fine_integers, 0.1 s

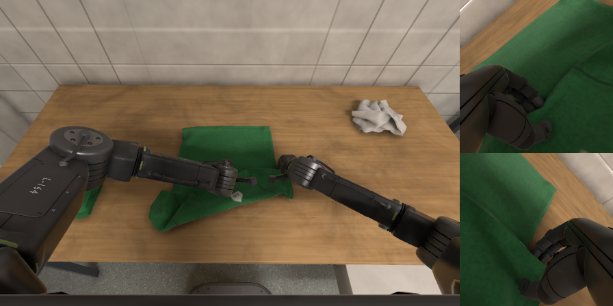R 497 -179 817, 0 0 -100, 100 0 0, 28, tips 13 22 103, 18 61 105, 4 64 105, -11 65 102, -23 66 92. L 480 -1 818, 0 -10 -100, -99 -10 1, 20, tips 14 -28 102, 18 -59 104, 4 -63 105, -11 -62 102, -23 -64 92. Base. Head 0 55. Camera 126 -1 1474, 57 0 -82, 0 -100 0
49665,-17857,81703,22211,22170,-28,2827,1327,2202,10347,1772,6145,10483,355,6433,10480,-1074,6459,10205,-2343,6618,9180,48044,-90,81763,22757,-20581,1014,2015,1369,-2785,10197,1762,-5865,10413,361,-6254,10454,-1075,-6224,10227,-2271,-6417,9199,0,0,0,-2,9604

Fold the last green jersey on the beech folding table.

49360,-17812,81622,22209,22175,-33,2069,1327,3102,10147,1772,5545,10383,355,5933,10380,-1074,5759,10205,-2343,5918,9180,47738,-149,81795,22761,-20576,1007,2378,1369,-2885,10197,1762,-5665,10413,361,-6054,10454,-1075,-5724,10227,-2271,-5917,9199,-3,-1,-2,-2,9599
